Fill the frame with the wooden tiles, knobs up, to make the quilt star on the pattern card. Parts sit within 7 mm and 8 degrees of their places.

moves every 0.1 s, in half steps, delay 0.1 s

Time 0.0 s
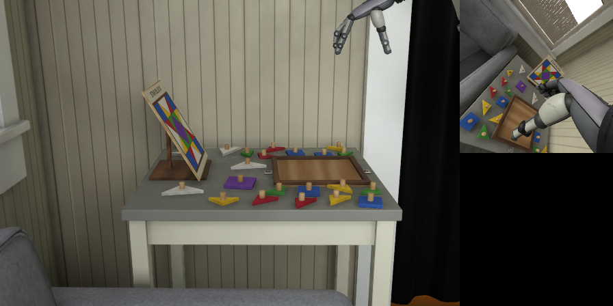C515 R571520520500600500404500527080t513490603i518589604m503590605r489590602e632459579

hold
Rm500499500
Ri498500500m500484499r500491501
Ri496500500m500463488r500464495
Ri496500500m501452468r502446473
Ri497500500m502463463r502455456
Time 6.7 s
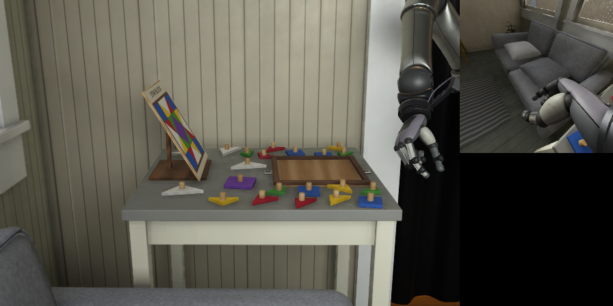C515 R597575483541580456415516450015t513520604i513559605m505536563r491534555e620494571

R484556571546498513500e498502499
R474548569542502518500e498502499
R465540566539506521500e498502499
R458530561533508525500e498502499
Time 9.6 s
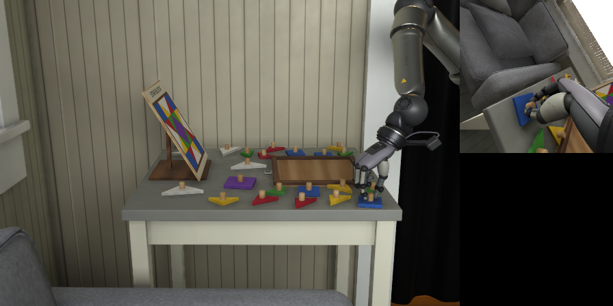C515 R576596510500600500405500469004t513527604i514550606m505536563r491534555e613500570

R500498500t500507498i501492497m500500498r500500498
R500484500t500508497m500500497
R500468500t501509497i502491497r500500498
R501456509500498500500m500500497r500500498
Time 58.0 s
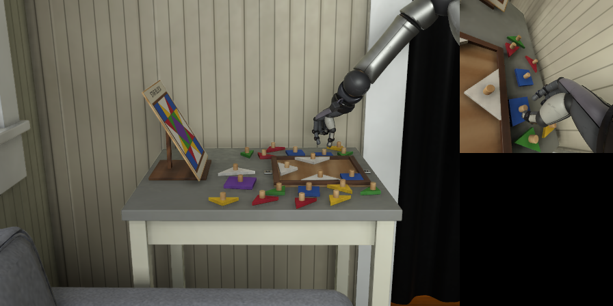C515 R567591604500600500438500579015t513520605i513559605m506536561r491534555e634493575

hold
hold
hold
R500514496t500505500i500495500
R500528494
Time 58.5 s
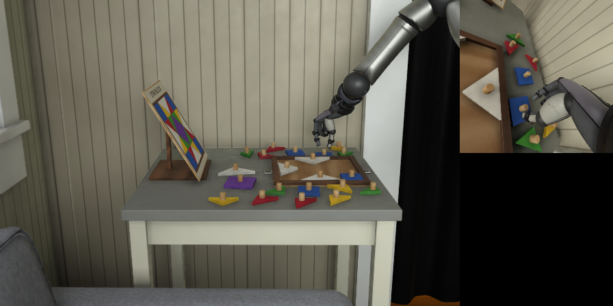C515 R567591604500600500439500579015t513520605i513559605m506536562r491534555e633493575

R500530494t500505500i500495500
R501520496t500505500i501494500
Rt500505500i501495500
Rt500505500i501494500
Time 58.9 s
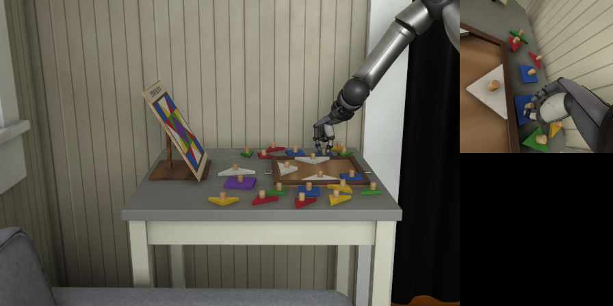C515 R567596604500600500439500579007t513525605i513553606m506536562r491534555e631495577

Rt499505500i500494500
Rt500503499i500496499
Rt500507498i501492497m500500498r500500499
R501498498t501509497i502491496m500500497r500500498
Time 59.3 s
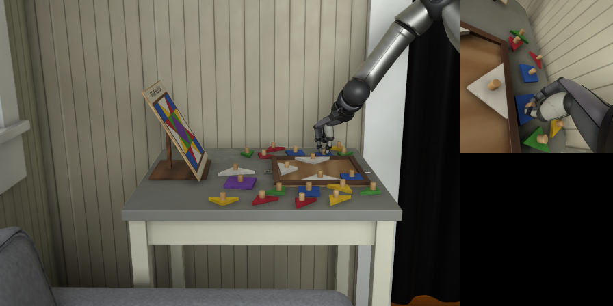C515 R567596604500600500439500579002t513528605i513550606m506536562r491534555e631496577

R501484498t501511497i502490497
R501468496m500500497r500500498
R504454489m500500497r500500498
R511452476500502500500r500500498
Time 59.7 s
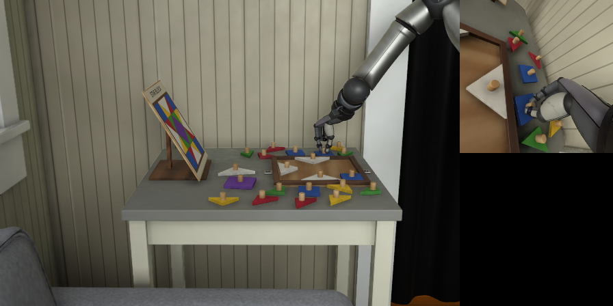C515 R567594604500600500439500579001t513529605i514549606m506536559r491534553e632494576

R521456455500504500500i501490496m500500497r500500498
R529462432e536466466
R537476418500506500500m500500497r500500498
R537488418
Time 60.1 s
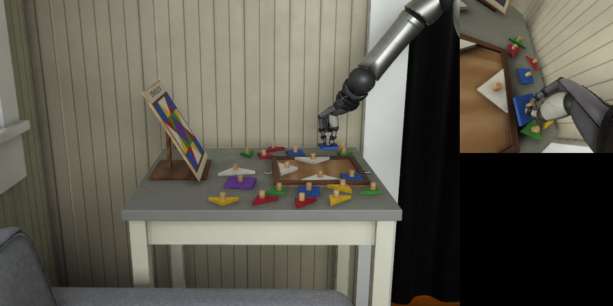C515 R570587598500600500440500580001t512529605i514549606m506536556r491534551e636489571

R530504436500504500500
R520518456500504500500m500501498r500501498
R511528476
R504532489
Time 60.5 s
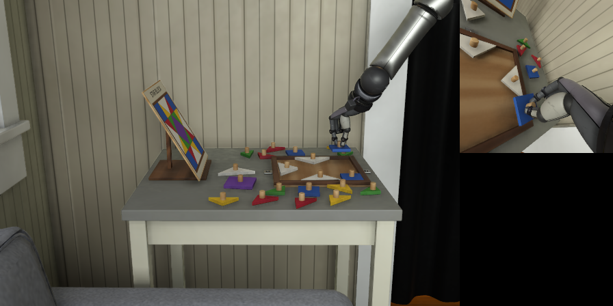C515 R575587587499600500442499581001t512529605i513549606m506537554r491535549e638486566

R502524494
hold
hold
hold
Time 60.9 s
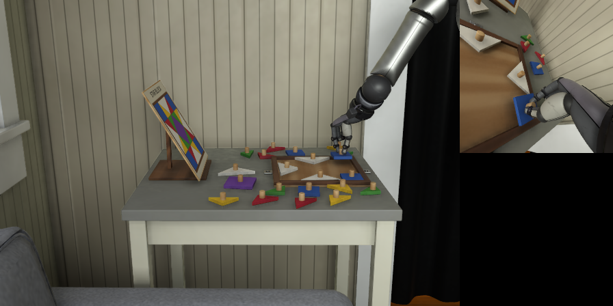C515 R576591585500600500443500582002t512529605i513549606m506537553r491535548e635487567

hold
R498500499500506500500
R497502497500512500500
R497508497
R499514497
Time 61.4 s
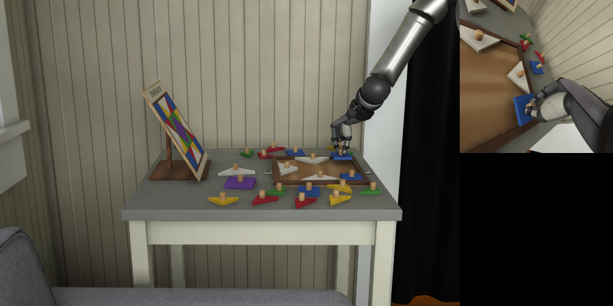C515 R576591585500600500445500583002t512529605i513549606m506537553r491535548e635488566

R504516501
R507514505
R507510505
R504504501
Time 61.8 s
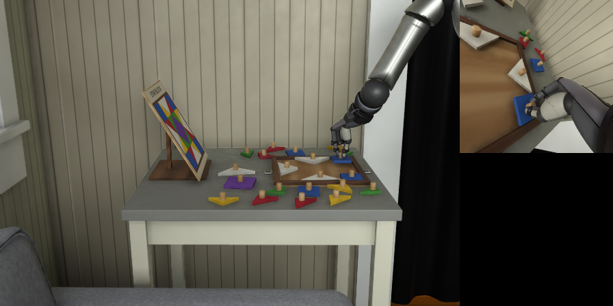C515 R576594586500600500447500585002t512529605i513549606m506537553r491535548e632489567

hold
hold
hold
hold
Rt501505499i501495499
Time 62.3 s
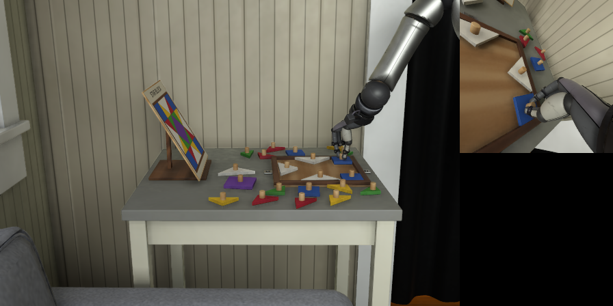C515 R576594586500600500447500585002t513528605i514549606m506537553r491535548e632489567

R500498500t499500500i500499500
R500496500t500498500i500501500
R501494498t500497500i500503500
R501482498t500497500i499504500
R497470497t500493499i499508499m500500502r500499502
R483464494500496500500m500498503r500499504
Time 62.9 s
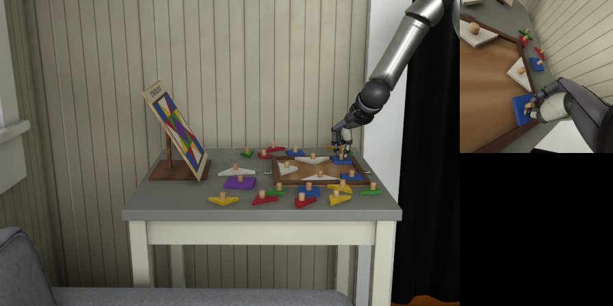C515 R576594586500600500447500585007t513525605i513552606m506537553r491535548e633489567

R461466490500494500500i500505500m500499506r500498505
R430470482500490500500t500498500r500499505
R400476476500488500500m499500505r500500504
R379484470500488500500m499501504e439532499
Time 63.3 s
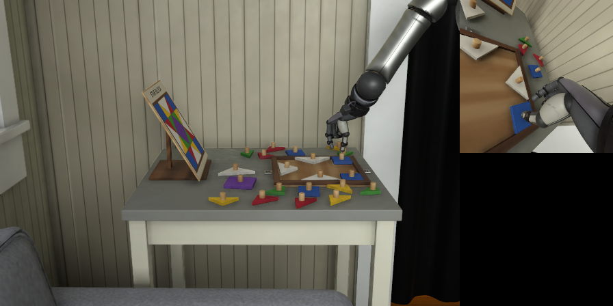C515 R571588585500600500445500583015t512519604i513558605m506536558r491533553e634487565

R367492468500488500500e427544503
R361496468500488500500m500500502r500500501e422554503
R361498468499486502500m500500501e419560500
R359498465499486502500e420568498
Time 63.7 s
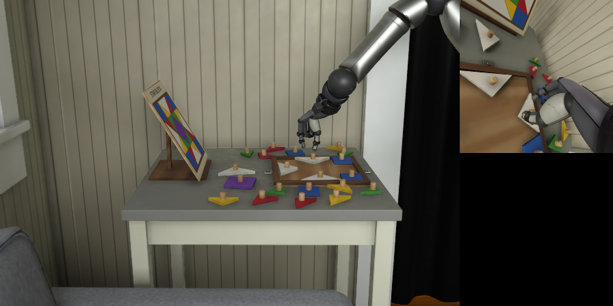C515 R547586580500600500438500579016t512519604i513559606m505536562r491534555e619496565

R361498466499486502500e419576494
R361500466499486502500e419586487
R362500468501486503500e420596481
R371502469501488503500
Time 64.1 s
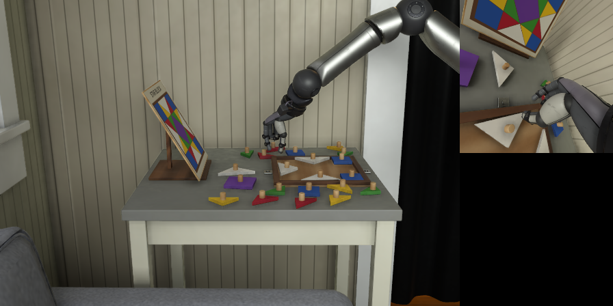C515 R527586575500600500433500574016t512519604i513559606m505536562r491534555e609506564

R386504473501488503500
R414514479499488502500
R442520485499490502500
R469522491
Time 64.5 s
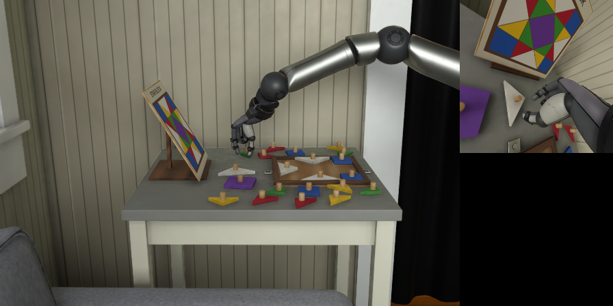C515 R506588571500600500427500569016t512519604i513559606m505536562r491534555e596525558

R486518497
R495512496502498501500
hold
R501500498
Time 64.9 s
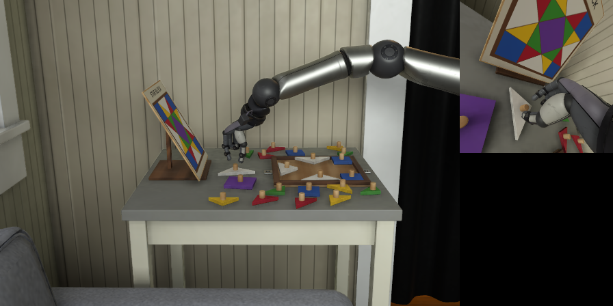C515 R503591570500600500426500567016t512519604i513559606m505536562r491534555e595529557

hold
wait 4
R503496499
hold
hold
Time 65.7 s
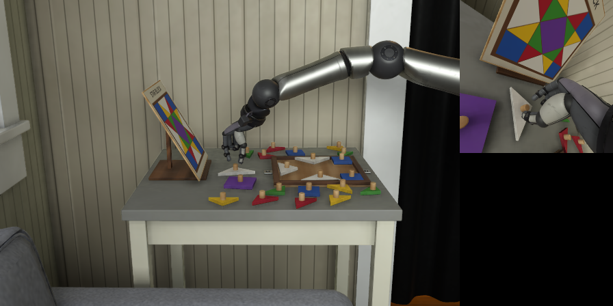C515 R503591570500600500426500567016t512519604i513559606m505536562r491534555e595529557

hold
R502514501t500505500i500494500
R504526501
R504528501t500505500i500493500
R503520499t500504500i500493500
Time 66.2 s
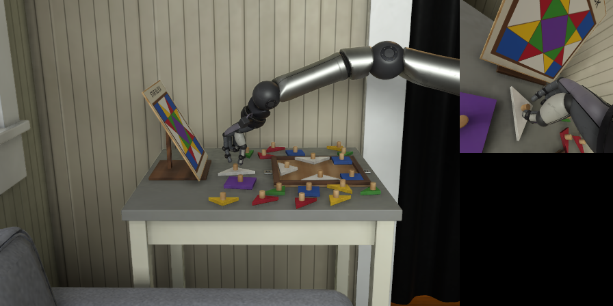C515 R504593570500600500426500567011t513522605i513555606m505536562r491534555e595529557

Rt500504500i500493500
Rt500504500i501493500
hold
Rt500504499i501493498
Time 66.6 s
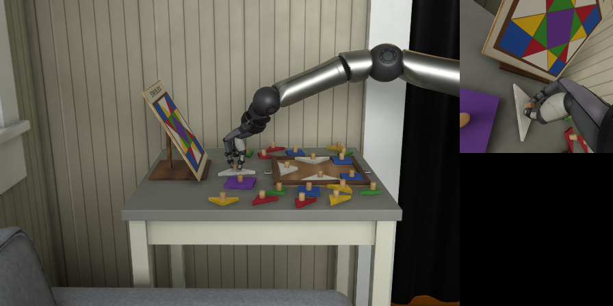C515 R504596571500600500426500567004t513526605i513549607m505536562r491534555e594530557

Rt501508497i502490495m500500498r500500497
R501496498t501509497i502490496m500500497
R501482498t501512497i502489497
R503468499500498500500m500500497r500500498
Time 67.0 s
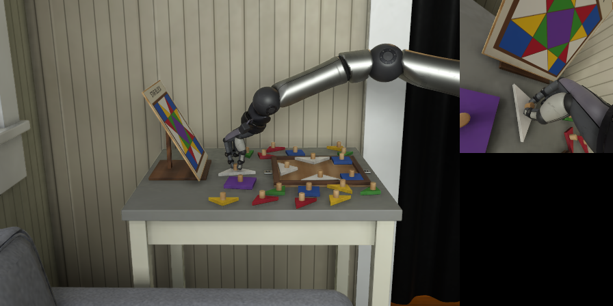C515 R504596571500600500426500567003t513526604i514547606m505537561r491534553e594530557

R509454499499490502500i501489496r500500498
R520452499500480500500t501510497i501488495m500500497r500500498
R541454498500468500500
R561462497500460500500t502510497i502489496m500500497r500500498e558422562
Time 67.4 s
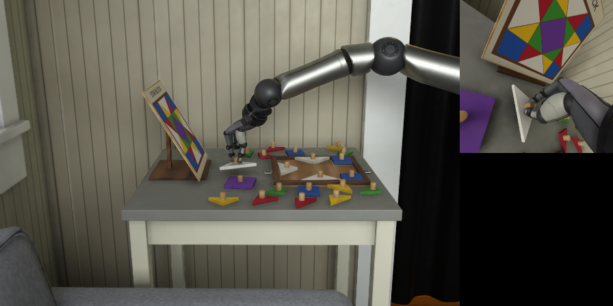C515 R505590571500600500423500564002t512527605i514547606m505537557r491534551e596526559

R581472496500454500500
R592480494500452500500
R597488491500452500500m500501498r500501498
R601496493498452499500
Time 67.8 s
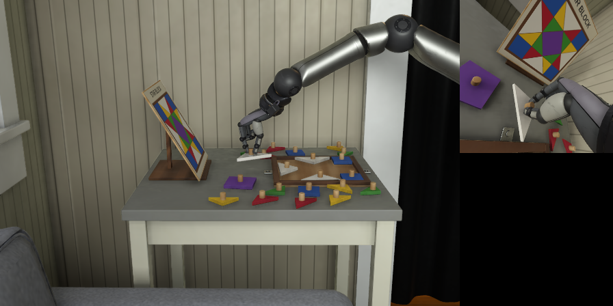C515 R518585570499600501409499540003t513527605i514547606m505537555r491534549e610510571

R602498491498452499500
R601500493498454499500e585480570
R602498491501454498500r500501499e586494572
R601500493501454498500e589506576
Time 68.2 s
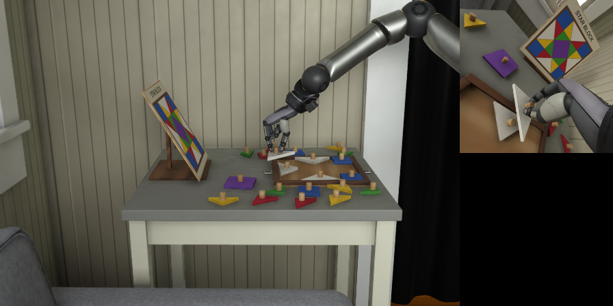C515 R532585570499600500402499518003t513527605i514547606m505538553r491535548e620505579

R599498492500452500500
R599498492498452499500
R599498492498452499500
R599498492501452498500
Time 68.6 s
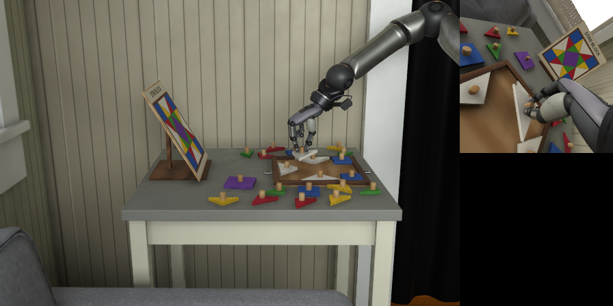C515 R550585569499600500401499488003t513527605i514547606m505538553r491536547e639509594

R597498491500452500500
R596500493500452500500
R588502492500452500500
R577506492501452498500
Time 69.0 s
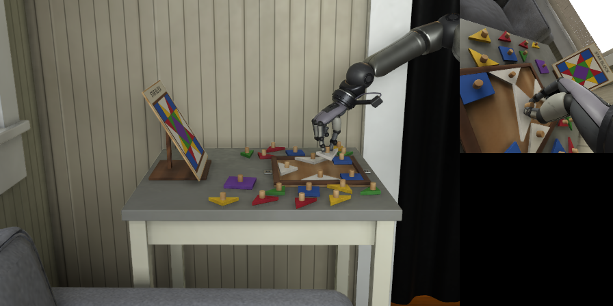C515 R566585568499600500407499462003t513527605i514547606m505538553r491536547e656519604

R556514493501458498500
R536522496500464500500
R518528498
R507530498500488500500
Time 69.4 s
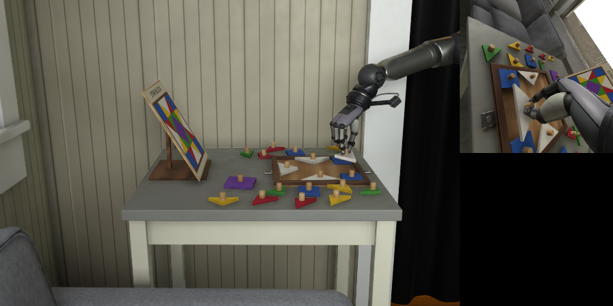C515 R575587567500600500418499443003t513527605i514547606m505538553r491536547e661527607

R503522499
hold
hold
hold
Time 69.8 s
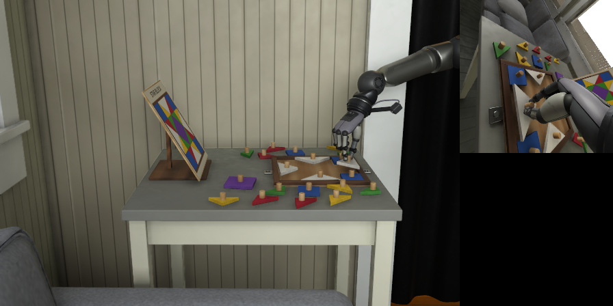C515 R576591567500600499421499439003t513527605i514547606m505538553r491536547e661529607

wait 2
R499500497
R497500497
hold
Rt503510497
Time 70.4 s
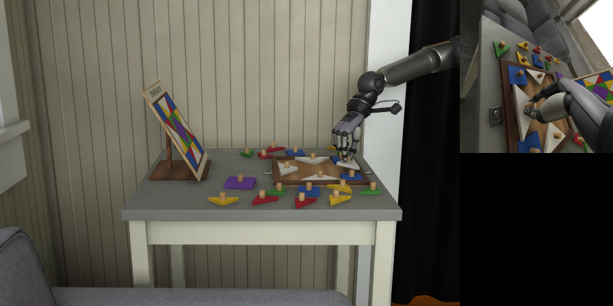C515 R576591567500600500421499439003t513527605i514547606m505538553r491536547e661529607

hold
hold
R499508497
R497516497e493506502
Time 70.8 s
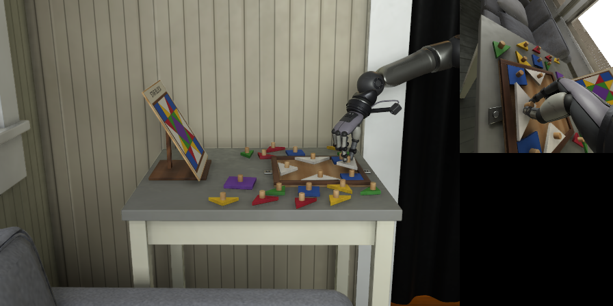C515 R576591567500600500421499439003t515527605i514547606m505538553r491536547e660528607

R501520498
R505518498
hold
Rt500509497
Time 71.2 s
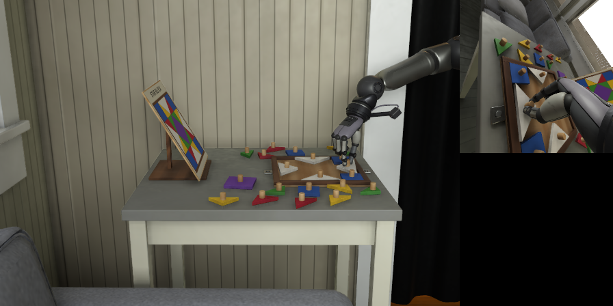C515 R576594567500600499421499439002t515528604i514548606m505538553r491536547e660529607

R503504499
hold
hold
R503494499
R503484499
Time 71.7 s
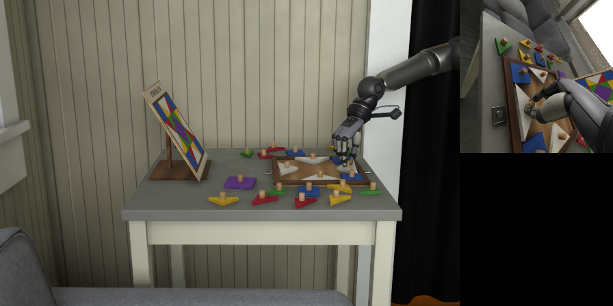C515 R576594567500600500421499439002t514528604i514549607m505538553r491536547e660530607

R503480499
R501482498
hold
hold
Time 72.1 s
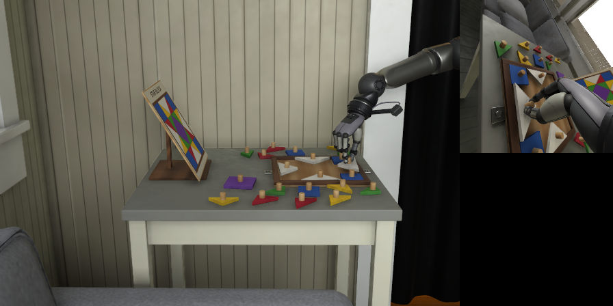C515 R576592567500600499421499439002t514528604i514548606m505538553r491536547e661530607

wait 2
R494498498
R492500497
R492506497
R496512499
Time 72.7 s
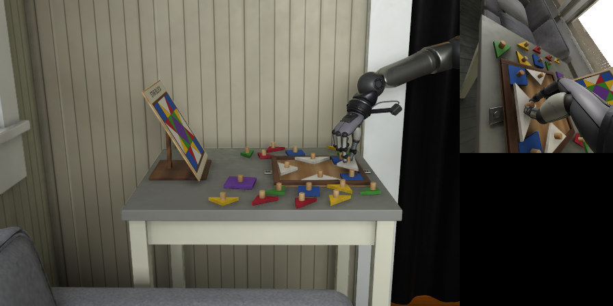C515 R576591567500600500421499439002t514528604i514548606m505538553r491536547e660529607

R501516498
R507516498
hold
hold
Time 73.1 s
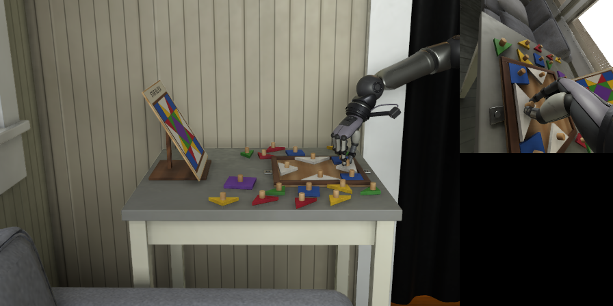C515 R576594567500600500421500439002t514528604i514548606m505538553r491536547e659529607

hold
hold
Rt500504499i500493498
Rt501500500i500499500
